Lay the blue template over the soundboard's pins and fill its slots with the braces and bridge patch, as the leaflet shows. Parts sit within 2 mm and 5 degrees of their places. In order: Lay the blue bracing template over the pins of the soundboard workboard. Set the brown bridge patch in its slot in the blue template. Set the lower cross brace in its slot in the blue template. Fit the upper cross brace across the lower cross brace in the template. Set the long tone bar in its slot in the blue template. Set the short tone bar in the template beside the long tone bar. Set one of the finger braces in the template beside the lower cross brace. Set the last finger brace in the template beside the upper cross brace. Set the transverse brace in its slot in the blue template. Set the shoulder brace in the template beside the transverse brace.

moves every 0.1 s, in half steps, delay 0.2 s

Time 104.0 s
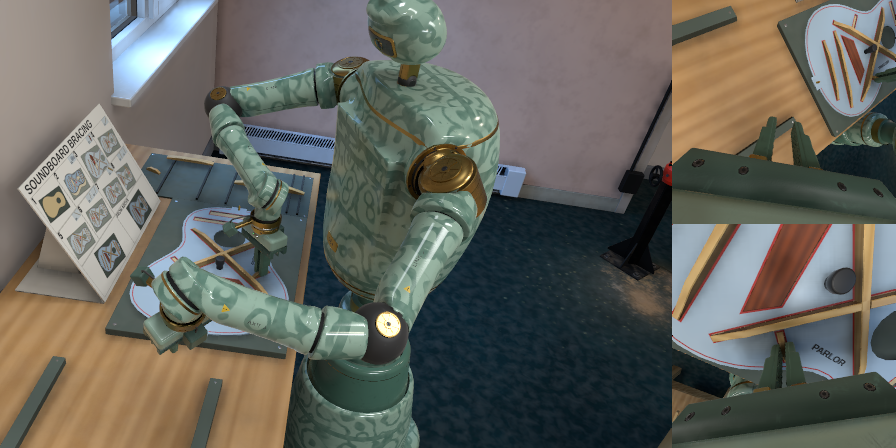C534 R493734534501600501433500574007e458658593 L465699438489590542571478567022e542663418

hold
R500500500500500500500
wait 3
R500500500500500500510
R500500500500500500508
hold
hold
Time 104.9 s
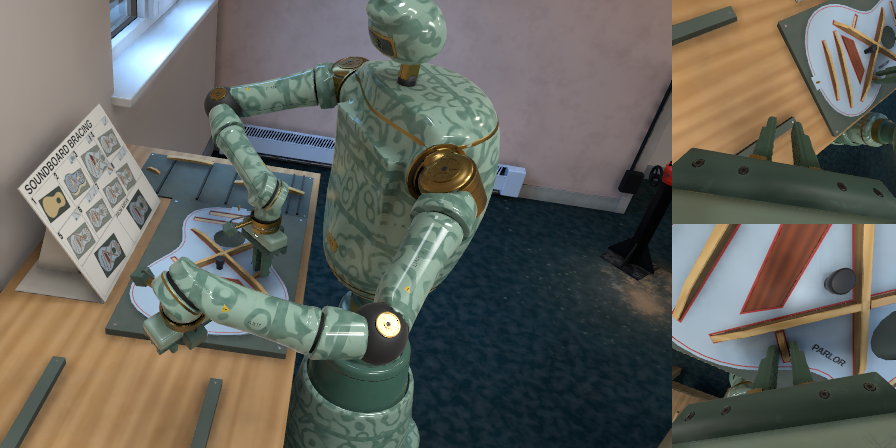C534 R493734534501600502433500574015e458658593 L465699438489590542571478567022e542663418

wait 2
R502488502
R502474502
R500462504
R494456508500502500500
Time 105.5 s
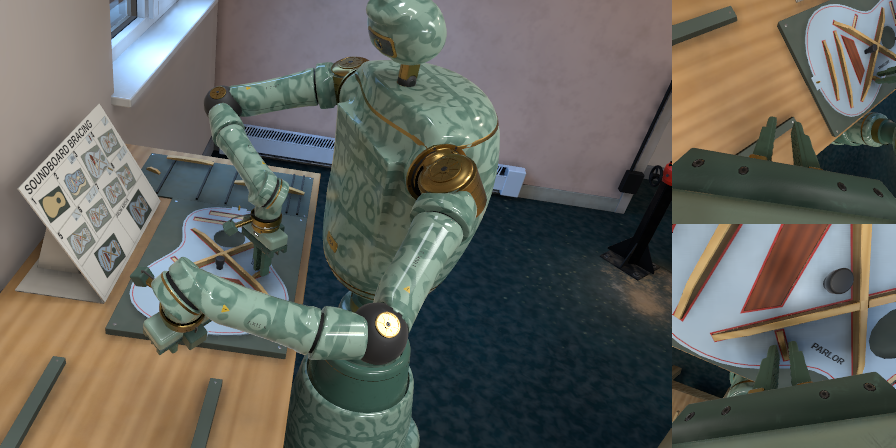C534 R493731534501600501433500574015e458657594 L465699438489590542571478567022e542663418

R485468525500508500500
R476486545500516500500
R463498570500522500500
R450500590500528500500
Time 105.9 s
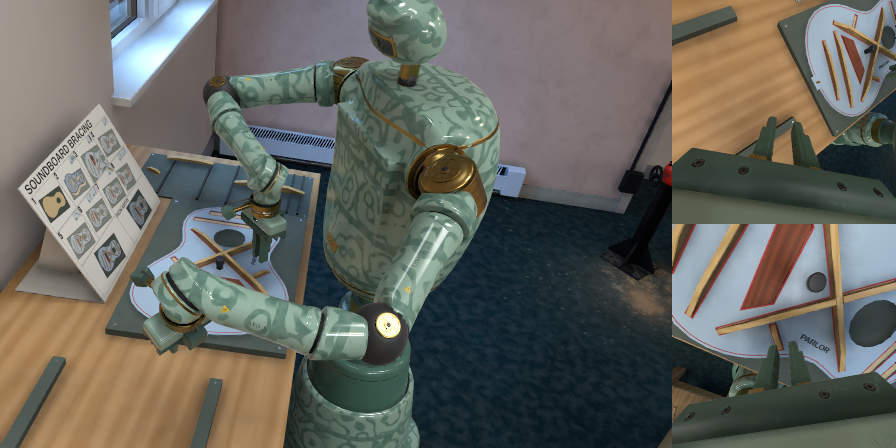C534 R490725539501600501438500578015e456653601 L465699438489590542571478567022e542663418

R442500603500532500500
R441500607502532500500
R439500609502534500500
R437500605500534502500
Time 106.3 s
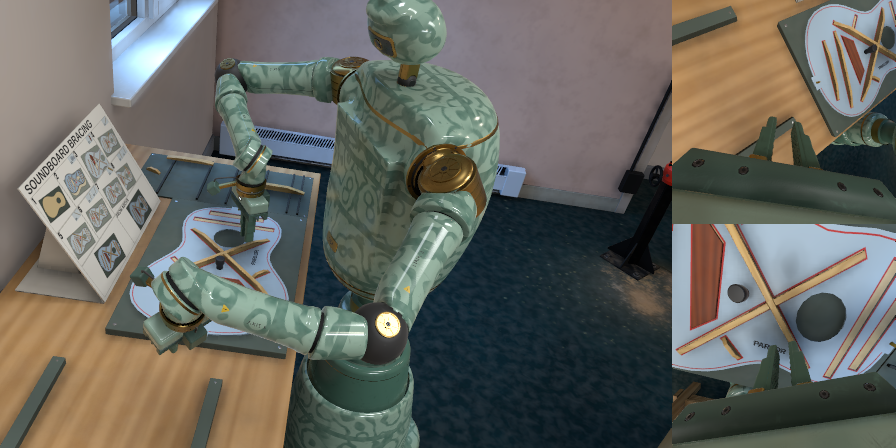C534 R480725557502600500454500589015e460650620 L465699438489590542571478567022e542663418

R432500603500532502500
R428500603502530500500
R424498597502530500500
R420498596502530502500
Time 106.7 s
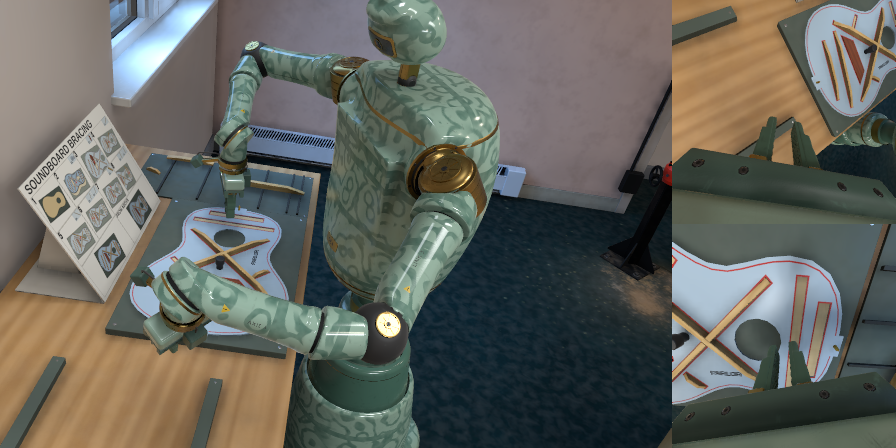C534 R465725583502600500480500598015e475644649 L465699438489590542571478567022e542663418

R418498592500528502500e533480533
R416498588500528502500
R412498584500526502500
R410500584502526500500
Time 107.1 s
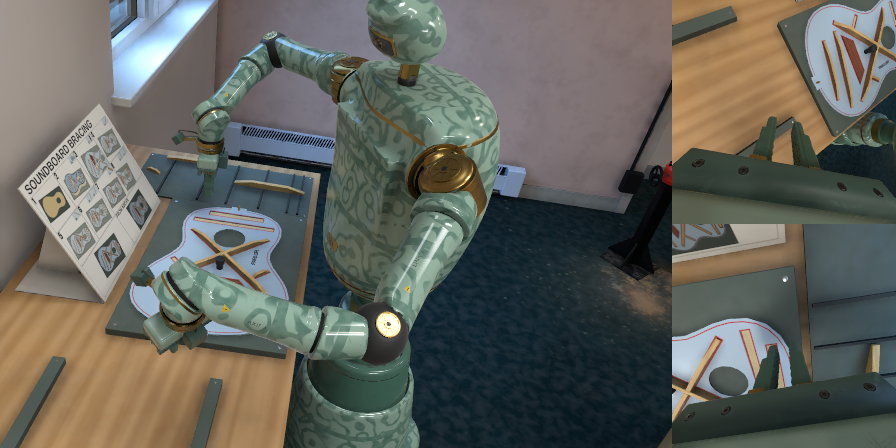C534 R447725603501600500501500600015e483640657 L465699438489590542571478567022e542662418

R410500582502526500500
R408498582500526502500
R410498582500524502500
R411498578502524502500
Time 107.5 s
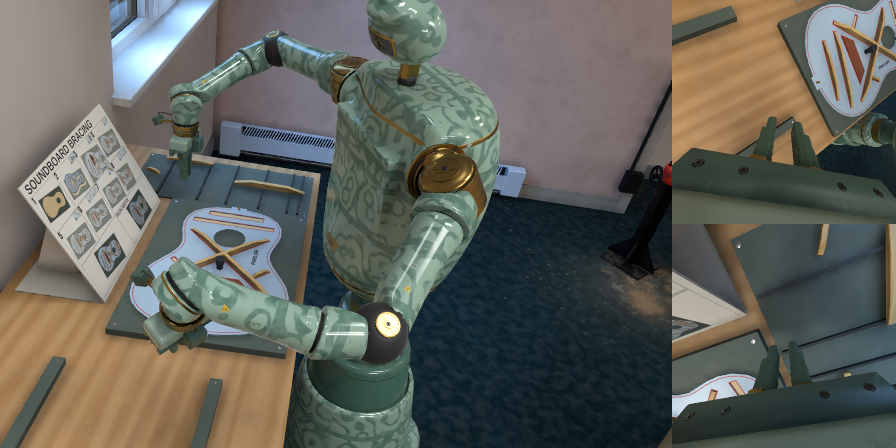C534 R428725621502600500521499598015e483640657 L465699438489590542571478567022e542663418

R421500570502522502500
R433500559502520502500
R446502548502516502500
R461506534502510502500
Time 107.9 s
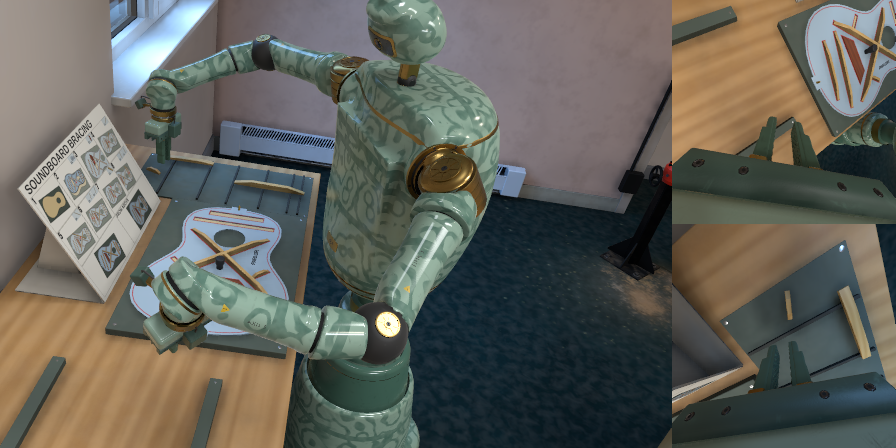C534 R411725637501600500537499593015e476643650 L464699438489590542571478567022e542663418

R479514517
R492518504500502502500
R498512500
hold
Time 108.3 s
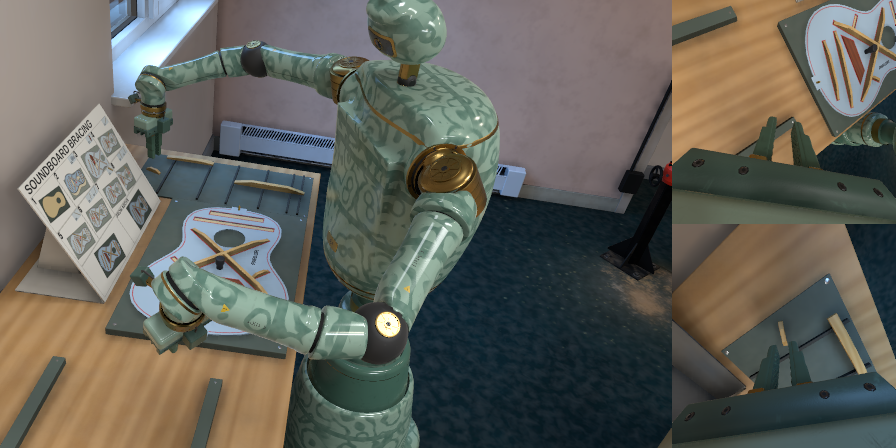C534 R405727642501600501541499591015e472646645 L464699438489590542571478567022e542663418

hold
hold
hold
hold
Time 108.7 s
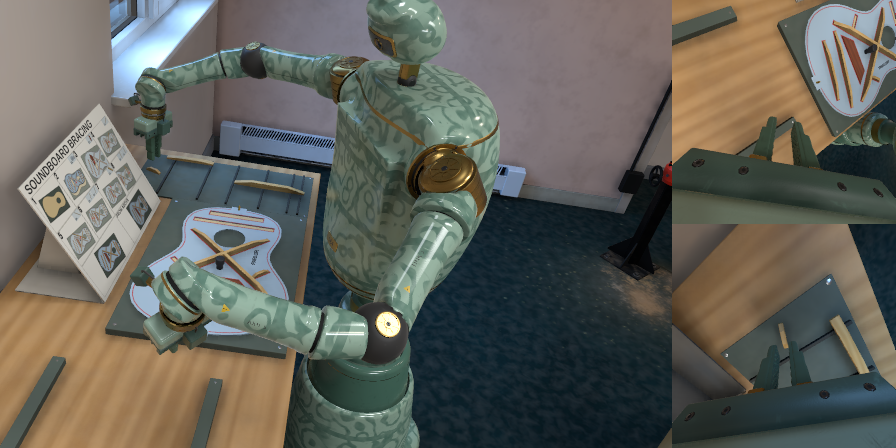C534 R405728642500600501542499591015e472646645 L465699438489590542571478567022e542663418

hold
R500510500500500500503
R500524500
R500536500500502500500
R500542502
R500534500
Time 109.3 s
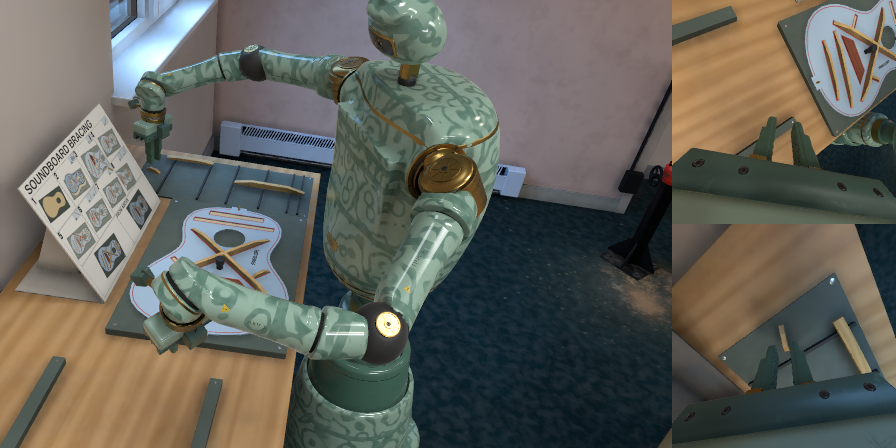C534 R405733642501600501542499591018e471649643 L465699438489590542571478567022e542663418

R500524500
hold
R500502500
hold
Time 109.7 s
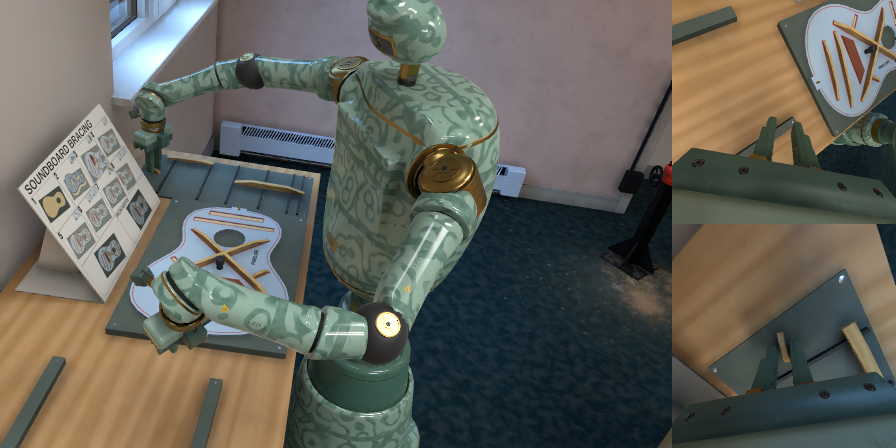C534 R405738642500600501542499591018e470652640 L465699438489590542571478567022e542663418

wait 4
R502498500500500500482
hold
hold
hold
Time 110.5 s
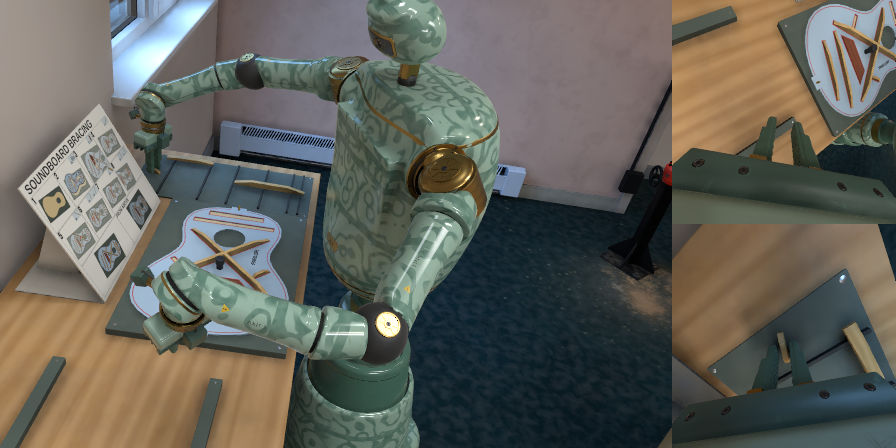C534 R405738642500600501542499591007e470652640 L465699438489590542571478567022e542663418

R500500500
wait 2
R500486500
R502470500
R502446500
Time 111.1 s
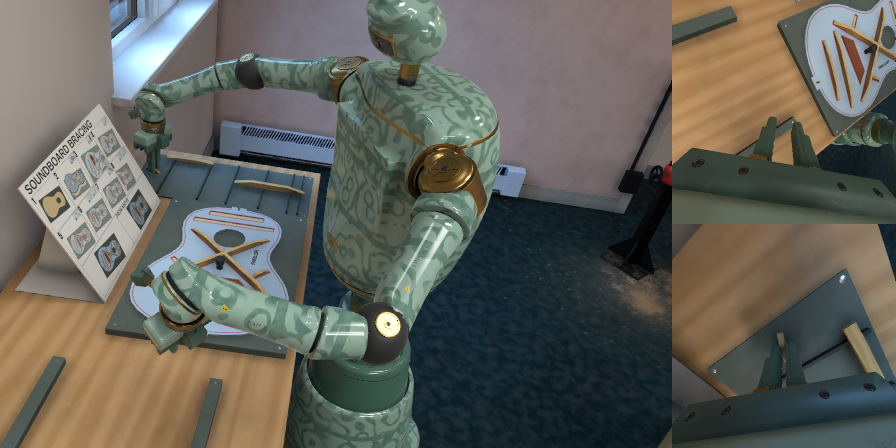C534 R405737642500600501542499591007e470652641 L465699438489590542571478567022e542663418

R506432498
R517442487500502500500e517458533
R533462473
R554480452498504500500
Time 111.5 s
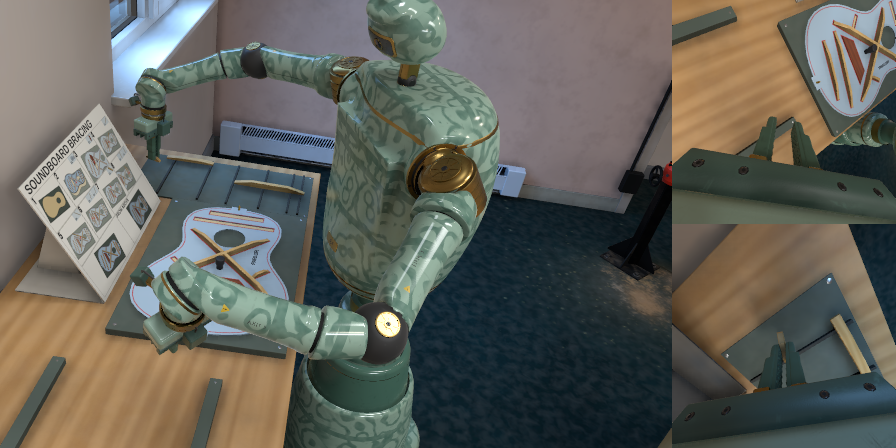C534 R406725641500600501543499590007e473644647 L465699438489590542571478567022e542663418

R573494435498506502500
R587500426498508502500
R593500420496508502500
R590500414496508502500
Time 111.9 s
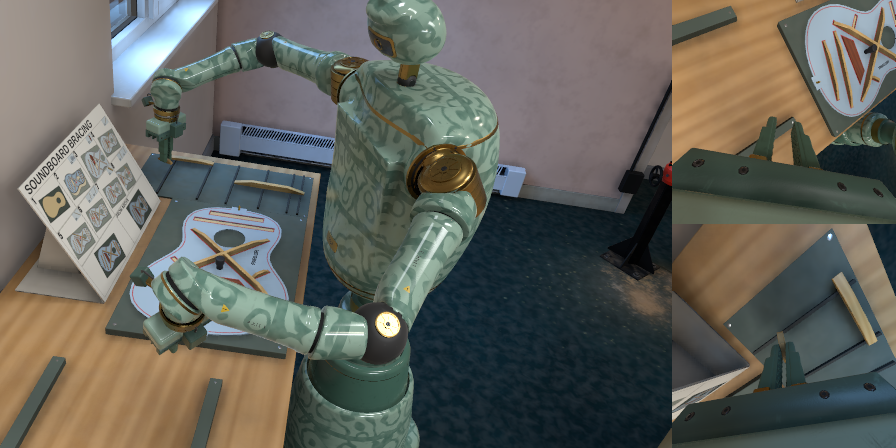C534 R418723630498600501546500589007e480640654 L465699438489590542571478567022e542663418

R586500408496510502500
R574500401496510502500
R563502391498510502500
R549502384498512502500e454510460
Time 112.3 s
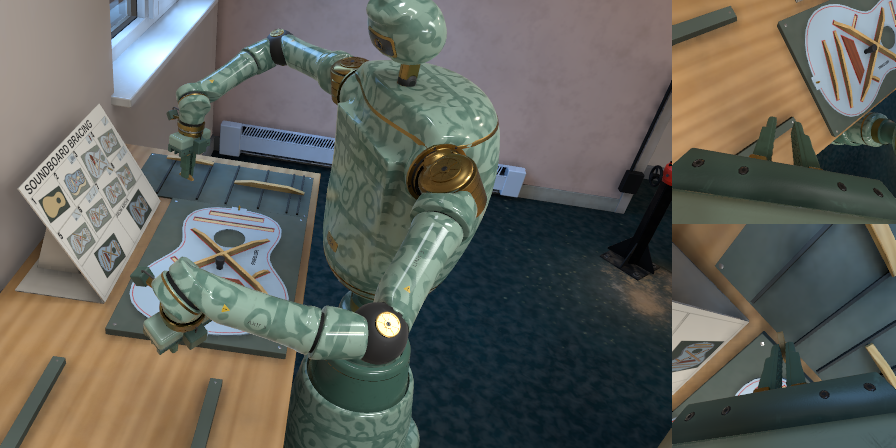C534 R438723608495600499553504585007e485640659 L465699438489590542571478567022e542663418

R537500380496512504500
R521500379496512506500
R511500375496512506500
R501498376498512506500
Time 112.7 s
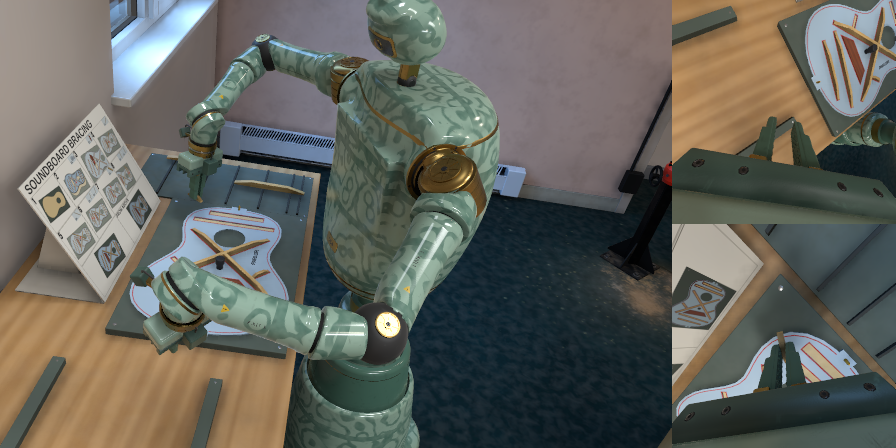C534 R445723586492600498559506581007e477642652 L465699438489590542571478567022e542663418

R496498374498514506500
R493500376496514506500e451518392
R493500380496512506500e461512392
R493500394498510506500
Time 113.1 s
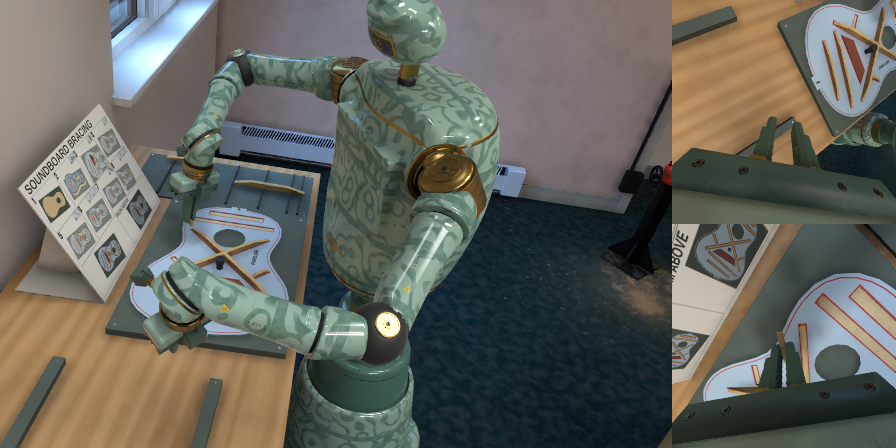C534 R444723556487599498567510573007e461648626 L464699438489590542571478567022e542663418

R496504412498508504500
R497520438498506504500
R496534462498504504500
R499534484
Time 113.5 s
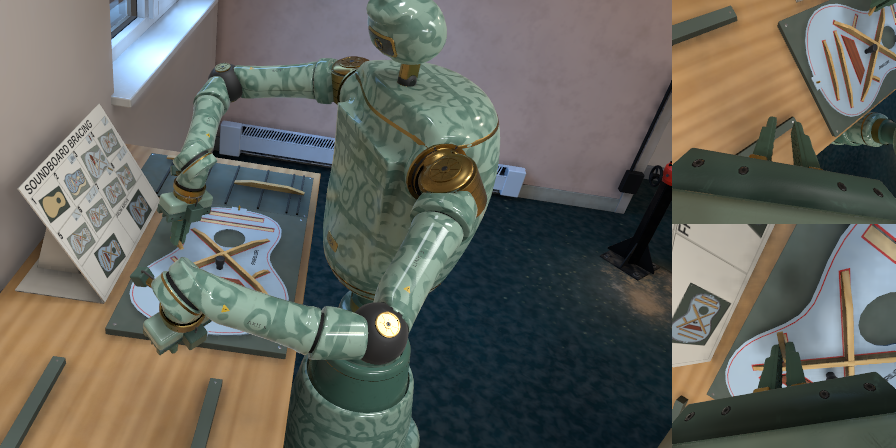C534 R443725537483599498571513569007e457652607 L465699438489590542571478567022e542662418

R500524496
R500512502500500500500
hold
hold
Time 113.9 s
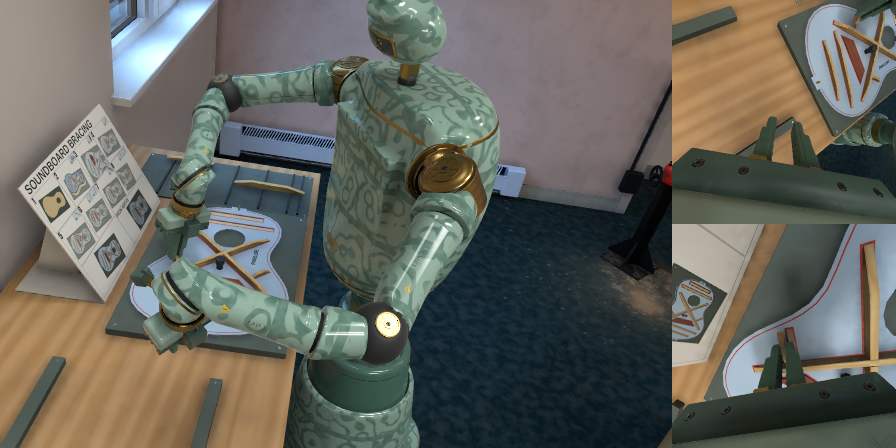C534 R443731535483598498572514568007e457655604 L465699438489590542571478567022e542662418

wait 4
R506504504502500502500
R510510506
R510512506502500502500
R506510504502500502500
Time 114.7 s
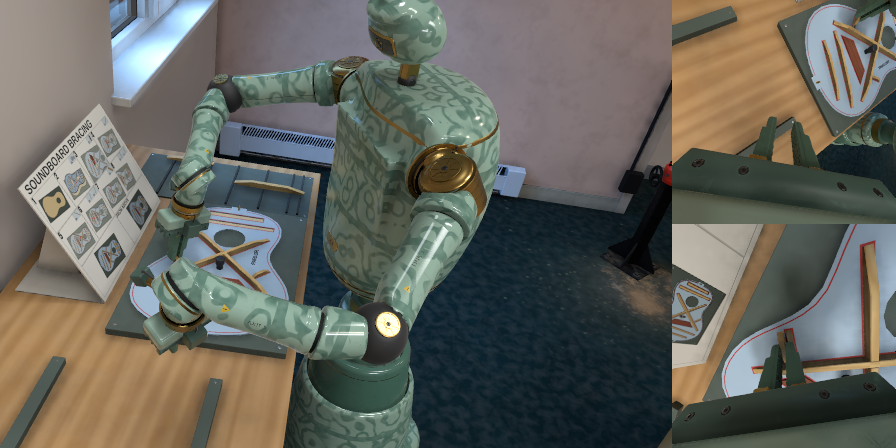C534 R443731535482598499572514568007e458656604 L465699438489590542571478567022e542662418

R504506502502500502500
R502504500
R504502502
R506504502502500500500
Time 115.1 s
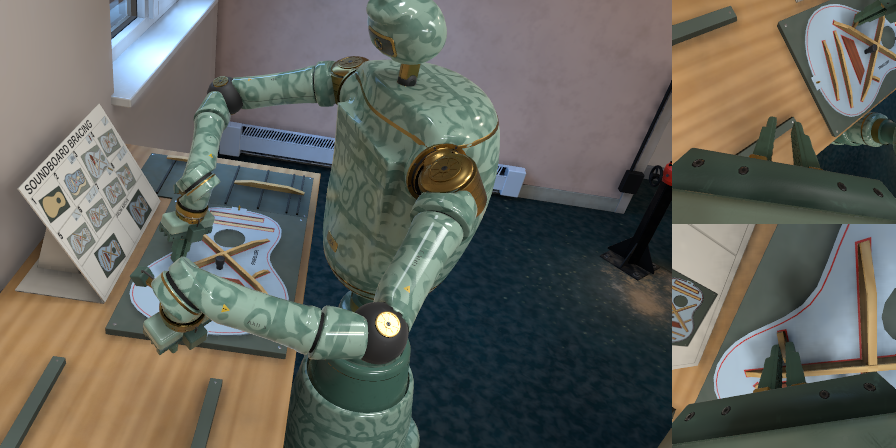C534 R444733536481598500572514568007e458656604 L465699438489590542571478567022e542662418

R504504500512502489500
R504502496519504479500
R504504496511502479500
R502504498497500486500
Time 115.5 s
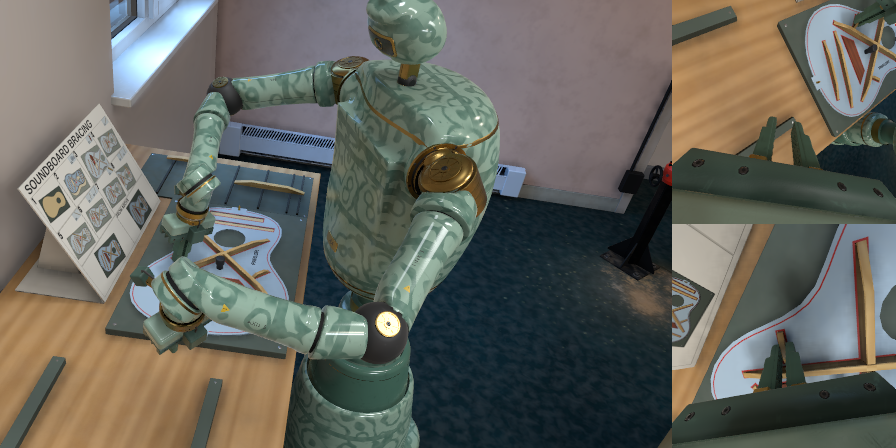C534 R445734536486599506573506568007e457656599 L465699438489590542571478567022e542662418

R502504500489500488500
R500506500490500490500
R500504500494500494500
R500504500496500498500
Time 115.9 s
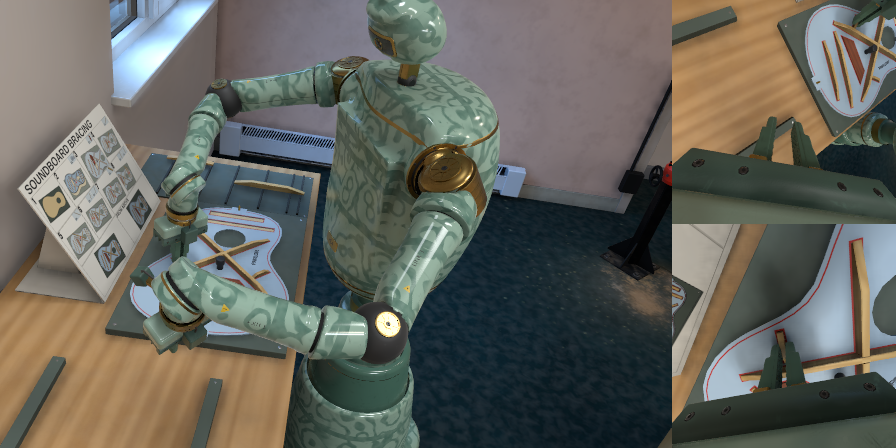C534 R445734535497600504573499568007e458657601 L465699438489590542571478567022e542662418

R500502502
R498502502
hold
hold
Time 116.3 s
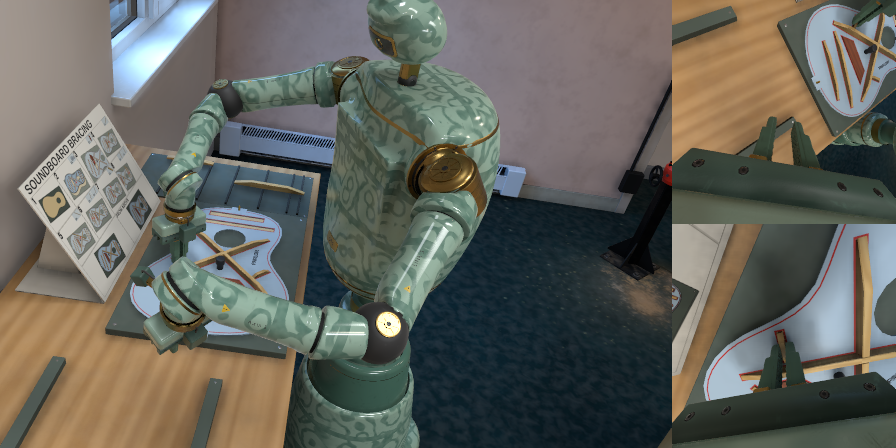C534 R445735535499600502573499568007e458657602 L465699438489590542571478567022e542662418

hold
R500502502500500500510
R500502502500500500508
hold
hold
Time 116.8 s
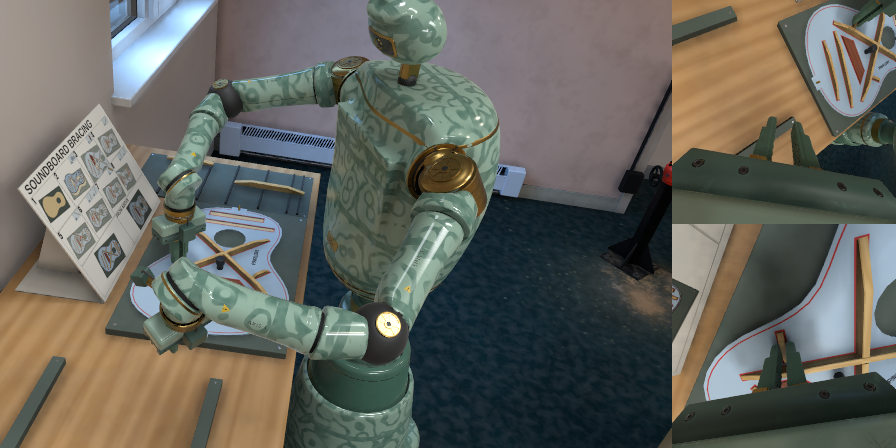C534 R445735536500600502573499568015e458658602 L465699438489590542571478567022e542662418

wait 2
R500486500
R502472500
R502458502
R504452508500498500500
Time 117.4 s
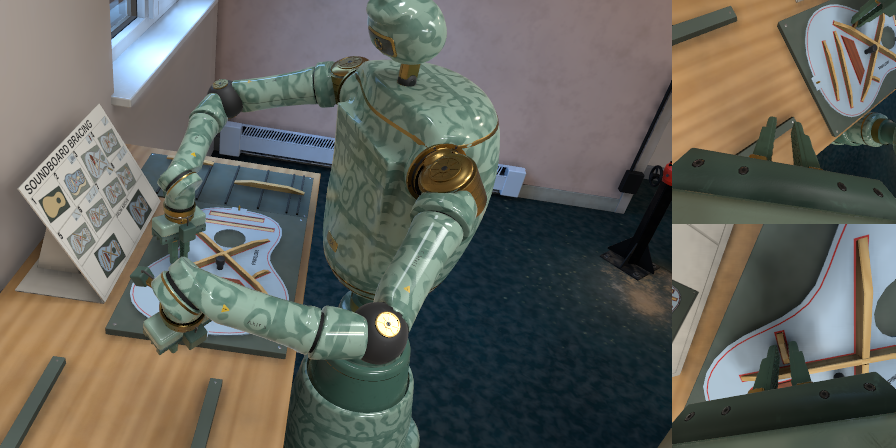C534 R445733536499600502573499568015e458656603 L464699438489590542571478567022e542662418

R509464528500494500500
R516482551500488500500
R524494581500484498500
R530498601500480498500
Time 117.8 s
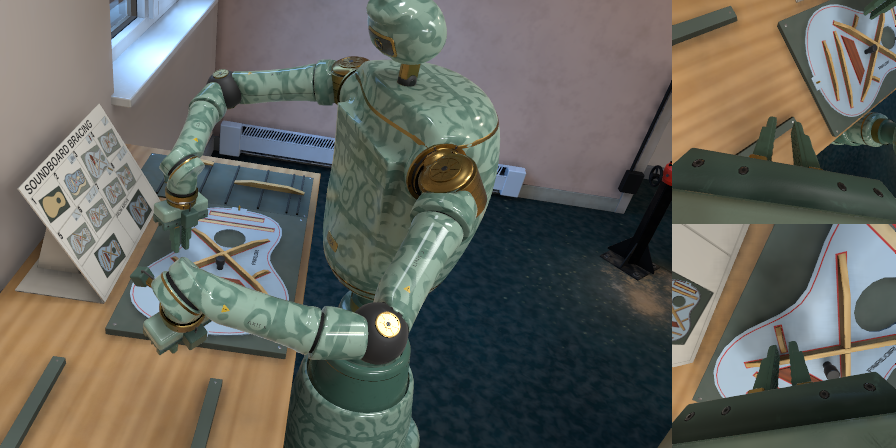C534 R446725539499600501571500570015e457652610 L465699438489590542571478567022e542662418

R535500613500476500500
R537500618500474500500
R537500620502474498500
R537500620502474498500
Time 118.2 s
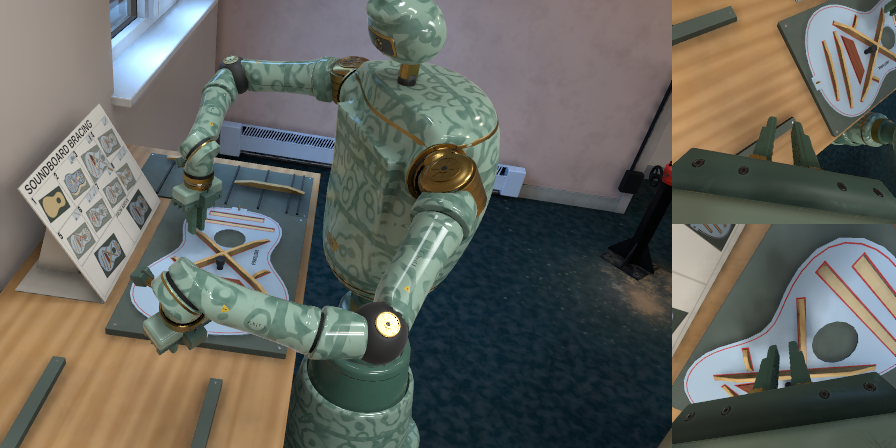C534 R453724561499600501559500581015e464648633 L465699438489590542571478567022e542662418

R535498619500474498500
R537500620500476498500
R537500620502476500500
R537500622502474500500
